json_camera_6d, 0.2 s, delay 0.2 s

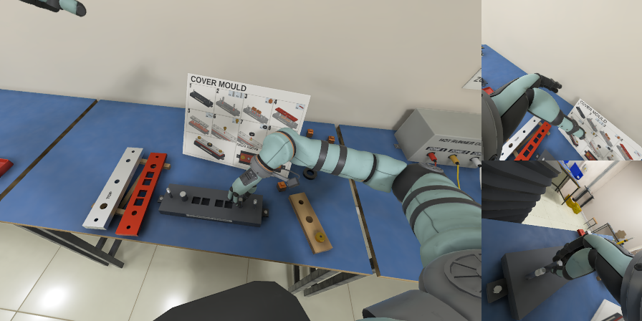R 0 113 575, -10 63 77, -89 29 -35, 5, tips 13 29 105, 21 47 105, 6 47 105. L -209 -184 232, 60 -12 79, 73 50 -47, 81, tips 13 10 103, 18 -89 104, 3 -89 105. Base. Head -16 45. Camera 580, 3 -63 -77
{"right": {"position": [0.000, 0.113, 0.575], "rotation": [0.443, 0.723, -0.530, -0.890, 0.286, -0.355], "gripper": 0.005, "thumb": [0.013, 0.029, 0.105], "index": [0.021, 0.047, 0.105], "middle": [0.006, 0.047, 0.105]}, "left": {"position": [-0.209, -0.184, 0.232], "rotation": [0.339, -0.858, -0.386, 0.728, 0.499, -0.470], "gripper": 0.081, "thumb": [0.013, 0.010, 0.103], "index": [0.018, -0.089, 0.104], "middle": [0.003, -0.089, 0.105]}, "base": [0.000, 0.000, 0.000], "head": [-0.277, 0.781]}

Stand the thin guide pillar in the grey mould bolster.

{"right": {"position": [0.001, 0.120, 0.584], "rotation": [0.443, 0.722, -0.531, -0.890, 0.286, -0.355], "gripper": 0.000, "thumb": [0.015, 0.051, 0.096], "index": [0.017, 0.036, 0.100], "middle": [0.005, 0.038, 0.101]}, "left": {"position": [-0.209, -0.184, 0.232], "rotation": [0.339, -0.858, -0.386, 0.728, 0.499, -0.470], "gripper": 0.081, "thumb": [0.013, 0.010, 0.103], "index": [0.018, -0.089, 0.104], "middle": [0.003, -0.089, 0.105]}, "base": [0.000, 0.000, 0.000], "head": [-0.276, 0.780]}
